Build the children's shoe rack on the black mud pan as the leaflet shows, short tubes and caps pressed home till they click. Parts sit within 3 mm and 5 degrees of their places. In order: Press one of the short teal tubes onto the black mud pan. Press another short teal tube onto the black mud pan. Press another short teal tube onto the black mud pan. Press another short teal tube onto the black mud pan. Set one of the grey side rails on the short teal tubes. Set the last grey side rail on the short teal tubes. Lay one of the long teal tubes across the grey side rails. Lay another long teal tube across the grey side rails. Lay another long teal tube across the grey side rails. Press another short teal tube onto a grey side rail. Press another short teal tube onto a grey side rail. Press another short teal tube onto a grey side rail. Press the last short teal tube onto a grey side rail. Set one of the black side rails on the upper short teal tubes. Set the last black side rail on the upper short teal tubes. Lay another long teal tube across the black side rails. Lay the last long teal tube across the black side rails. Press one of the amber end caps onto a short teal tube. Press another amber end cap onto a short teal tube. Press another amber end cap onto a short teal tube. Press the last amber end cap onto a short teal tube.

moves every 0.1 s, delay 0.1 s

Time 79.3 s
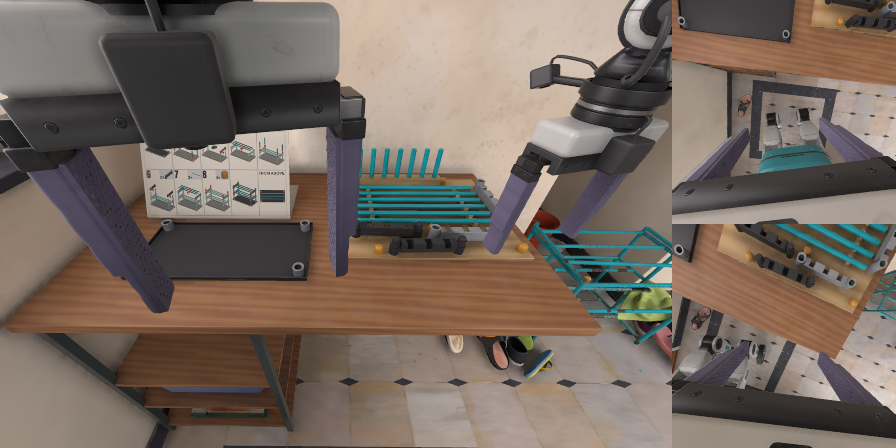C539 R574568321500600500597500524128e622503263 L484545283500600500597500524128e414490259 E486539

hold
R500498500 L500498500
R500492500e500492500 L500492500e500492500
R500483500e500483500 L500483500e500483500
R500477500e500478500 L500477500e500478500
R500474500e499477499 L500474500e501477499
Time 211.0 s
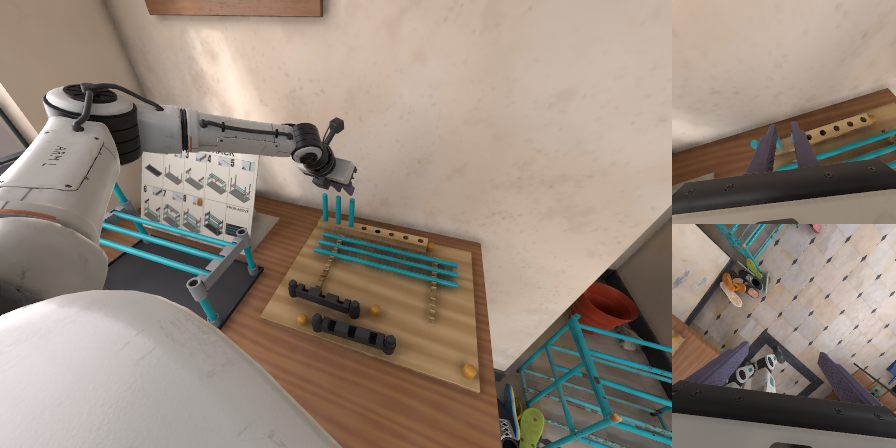C540 R617581202500600500525500403128e595519130 L511604409534575557586499450027e425532335 E540540

L509505503
hold
hold
hold
hold
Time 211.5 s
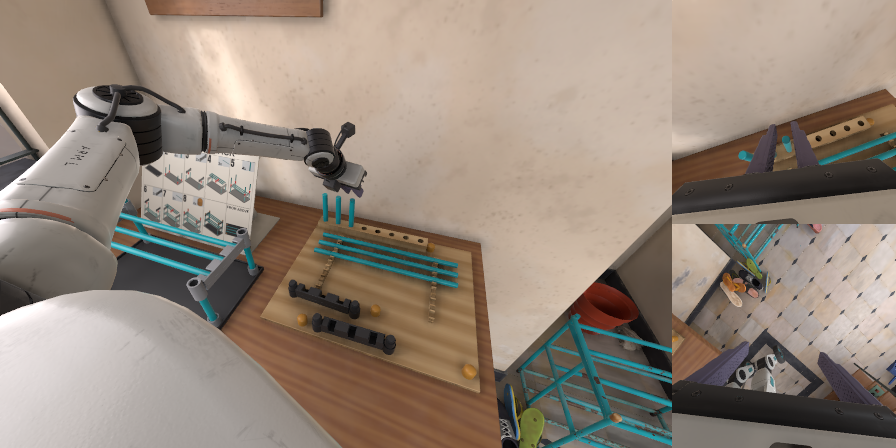C540 R617581202500600500525500403128e595519130 L516606410535575557585500448027e430532337 E540540

L500500500
L500506500
L500517500
L500523500
L500522500
L500518500
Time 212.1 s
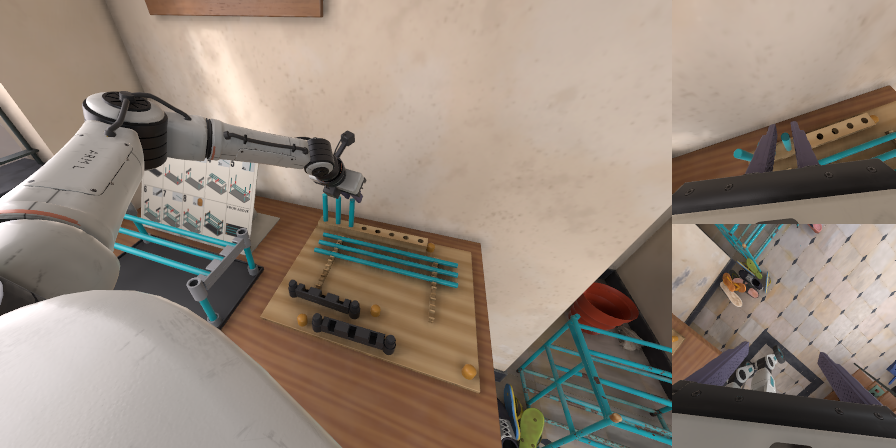C540 R617581202500600500525500403128e595519130 L515612410535575557585500448027e431535337 E540540

L500515500
L500512499
L500510500
L500507500
hold
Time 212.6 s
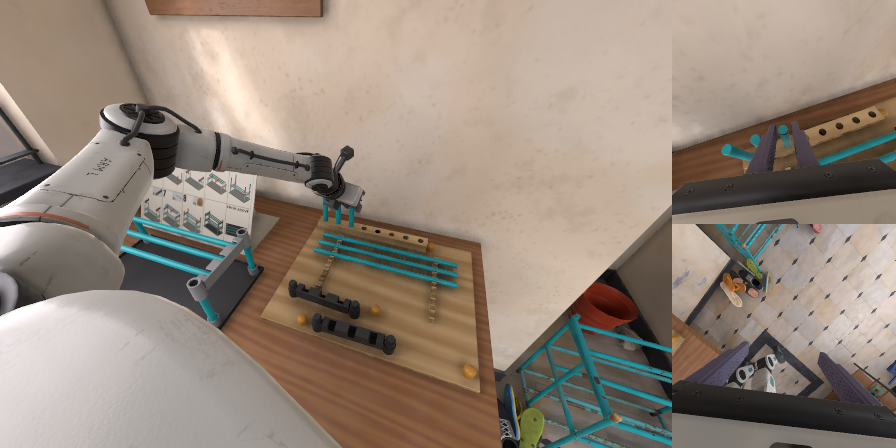C540 R617581202500600500525500403128e595519130 L515620410535575557585500448027e433538338 E540540

hold
L500500500500501500473
hold
hold
hold
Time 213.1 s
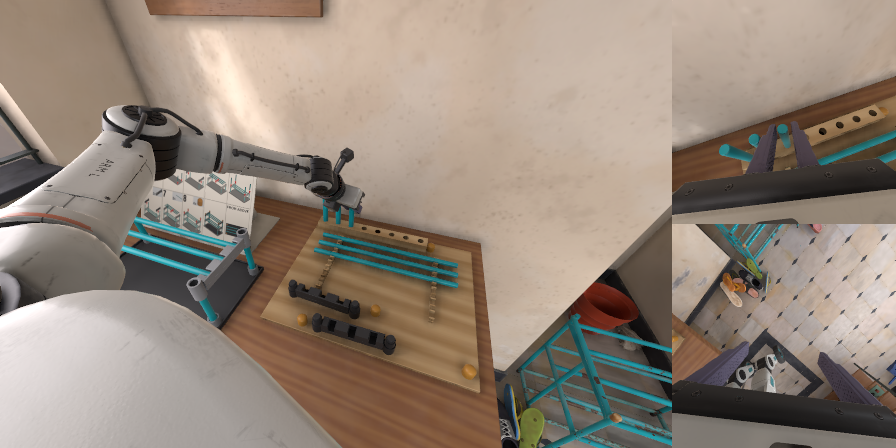C540 R617581202500600500525500403128e595519130 L516621410535575557585500447027e433539338 E540540

hold
hold
L500498500
L500489500
L500479500e495488498
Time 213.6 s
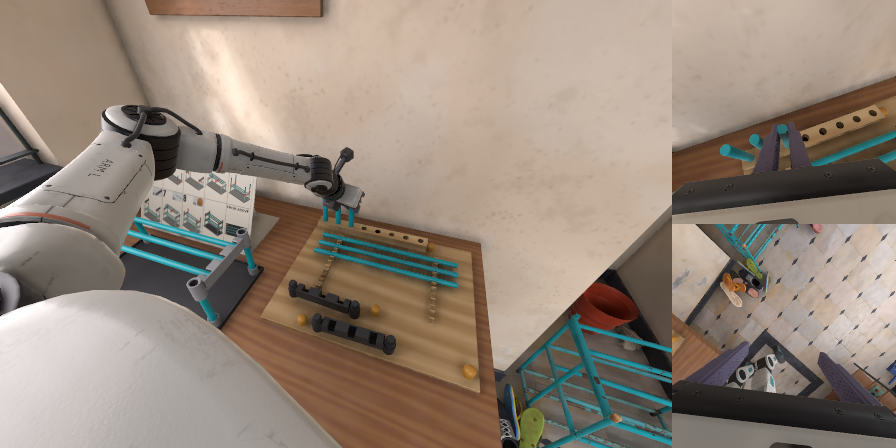C540 R617581202500600500525500403128e595519130 L515620410535575557585500447014e433539338 E540540

L498472499
L495469497500500500500
L486466494
L475466490
L465471485
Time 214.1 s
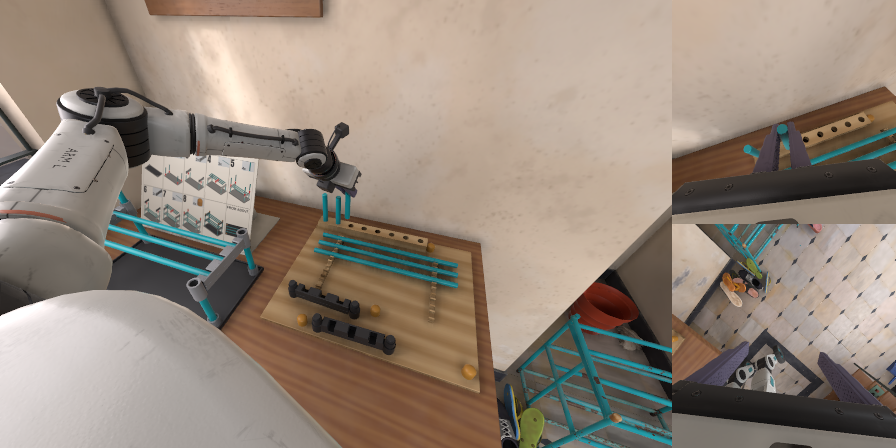C540 R617581202500600500525500403128e595519130 L511604408535574557585500447014e426533335 E540540

L458477481
L453483480
L452488479
L451491479
L451491480
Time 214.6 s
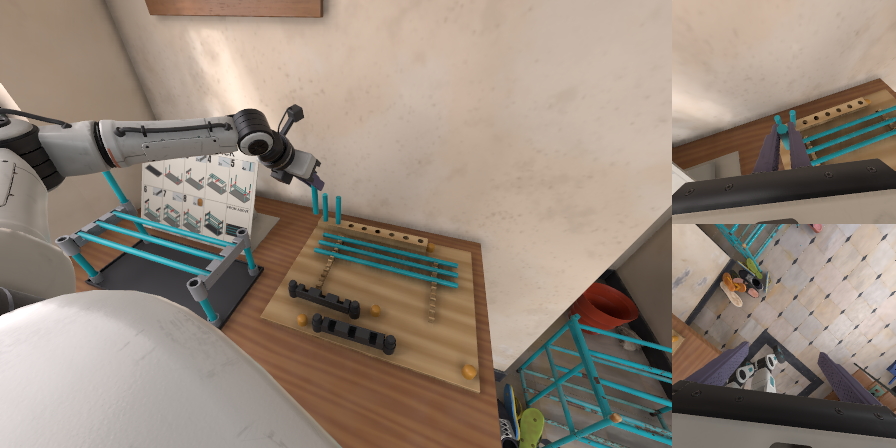C540 R617581202500600500525500403128e595519130 L487593398535574557585500447014e401537322 E540540

L450492480e466527458
L450492481e470527457
L450493481e477526458
L448493482e481523458
L449491484e486522460
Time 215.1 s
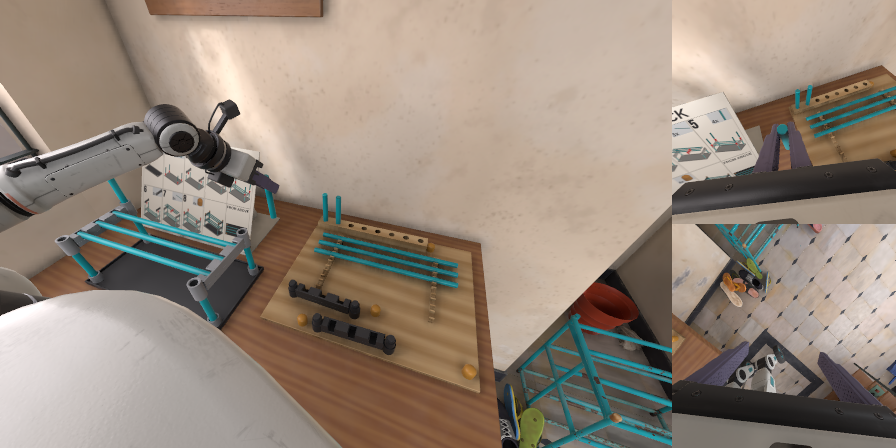C540 R617581202500600500525500403128e595519130 L459588388536574557585500447014e384550299 E540540

L448492484e490520462
L448492485e493517465
L448492485
L447492486
L447492487e498508475
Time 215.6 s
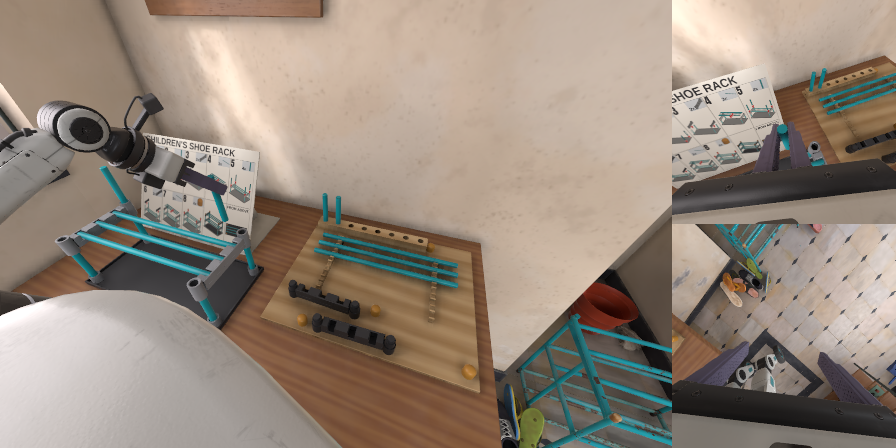C540 R617581202500600500525500403128e595519130 L431583379536574557585500447014e378561279 E540540

L447492488e500508481
L447491489e500505485
L447491489e499501488
L447492490e499499492
L447492491
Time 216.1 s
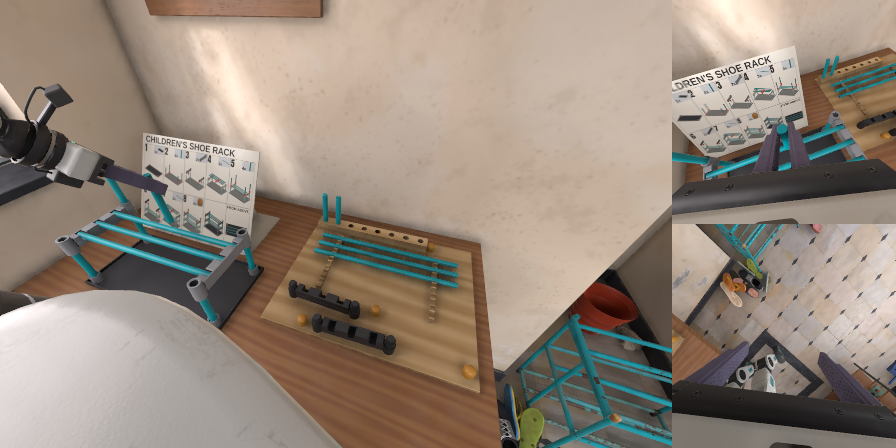C540 R617581202500600500525500403128e595519130 L402578373536574557585500447014e377564268 E540540

L448491491
L448491491
L447492493
L447493494
L447494494
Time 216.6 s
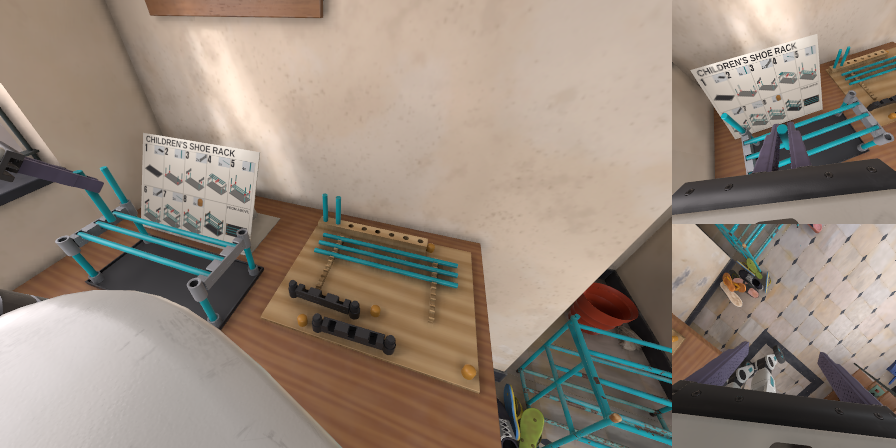C540 R617581202500600500525500403128e595519130 L373574368536574557584499446014e376560269 E540540

L448497494
L451502494
L458510495
L467516497
L479519499
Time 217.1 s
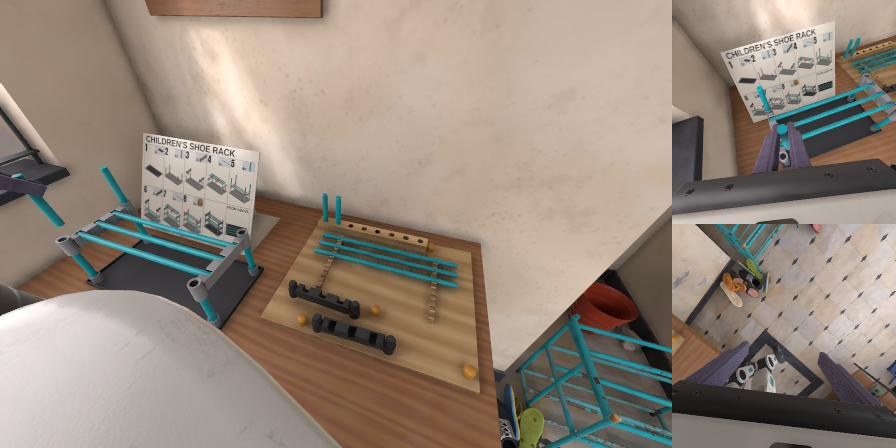C540 R617581202500600500525500403128e595519130 L348575365537574557584499446014e375549277 E540540

L490519500
L496512500
hold
hold
hold
L500505500
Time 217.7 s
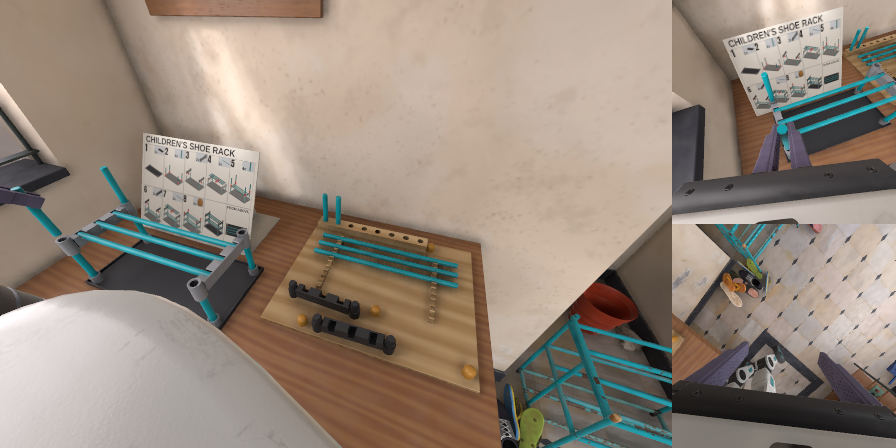C540 R617581202500600500525500403128e595519130 L343581365535574557585500447014e376549280 E540540

L501509499
L501511499501500499500
L500511500
L500510501
L501510500
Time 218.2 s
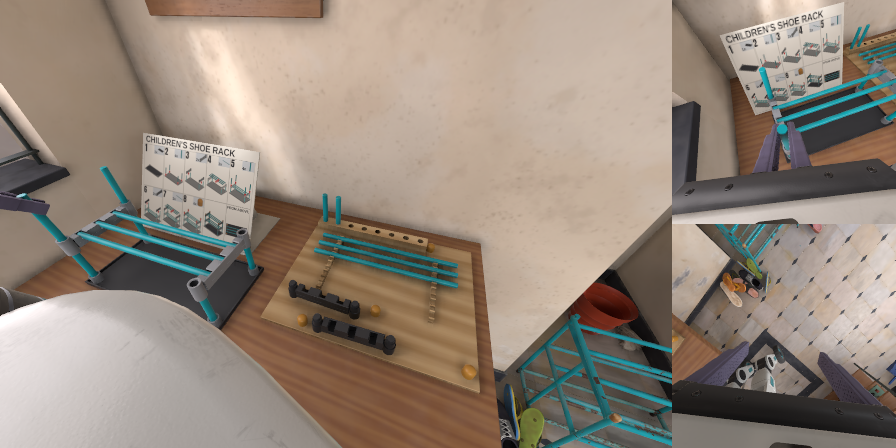C540 R617581202500600500525500403128e595519130 L344586365536574557585500447014e376552279 E540540

L500510500
L500511500
L500510500
L500513500
L499514500
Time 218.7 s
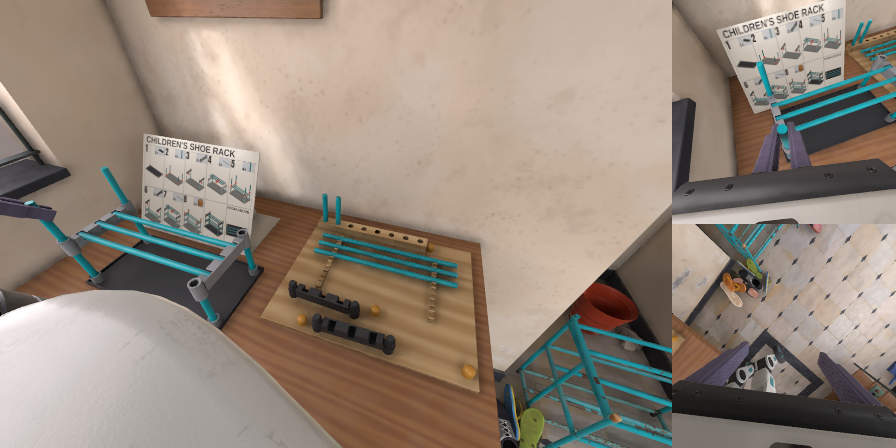C540 R617581202500600500525500403128e595519131 L343590365536573558585501447014e376555279 E540540

hold
hold
L499507500499500500500
L500502501500500500512
L500501501
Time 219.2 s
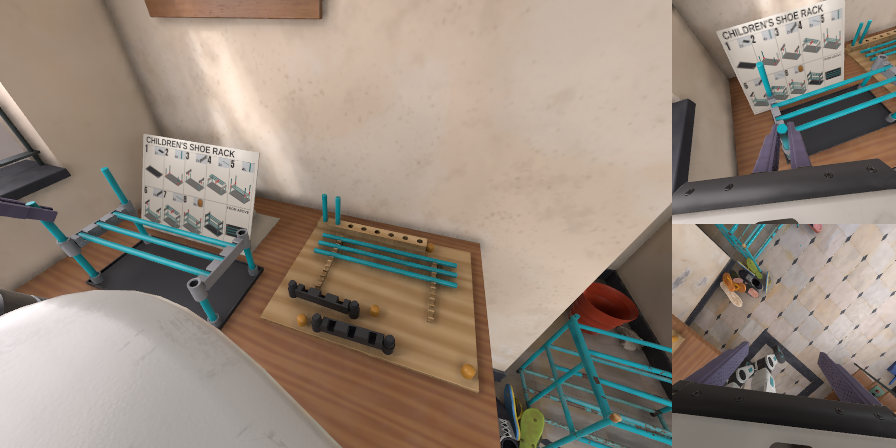C540 R617581202500600500525500403128e594519131 L344590365536573558585501447014e376555279 E540540

hold
hold
L500500501
hold
L500497500
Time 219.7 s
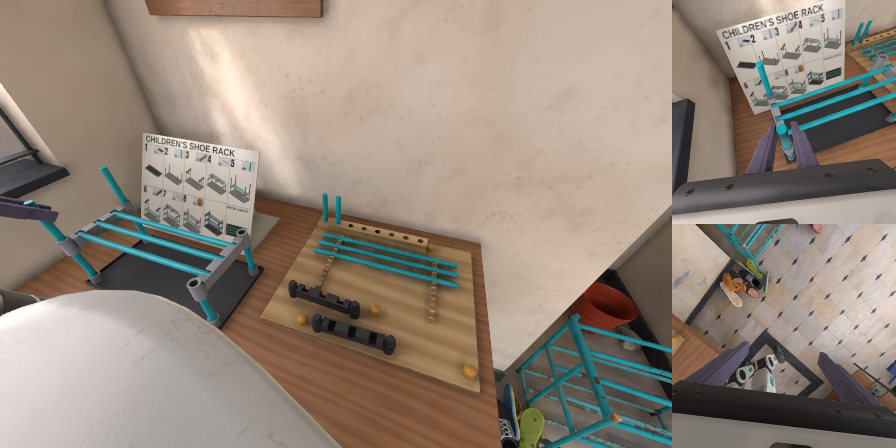C540 R617581202500600500525500403128e595519130 L344590365536573558585501447026e377555278 E540540

L500488500
L501478500
L502472500
L505471502
L517481506499499500500
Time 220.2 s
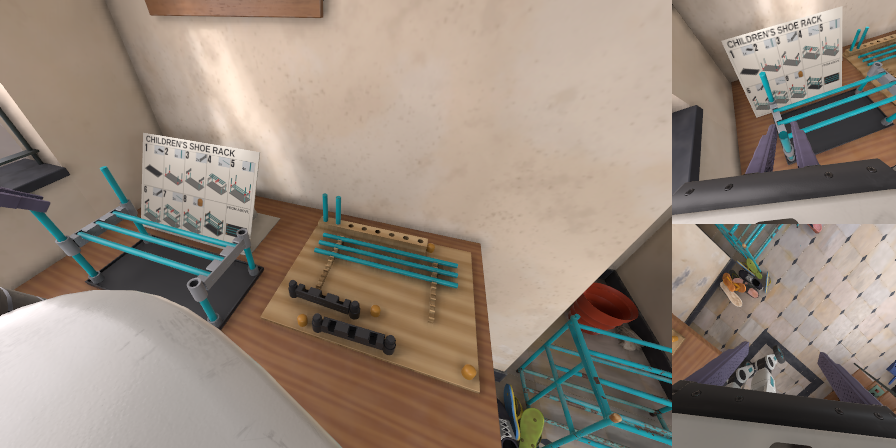C540 R617581202500600500525500403128e595519130 L344582365536573559585501447026e376552278 E540540

L531493510498499501500
L541503513498498501500
L547508515498498500500
L549509515498499500500
L549509515498499500500
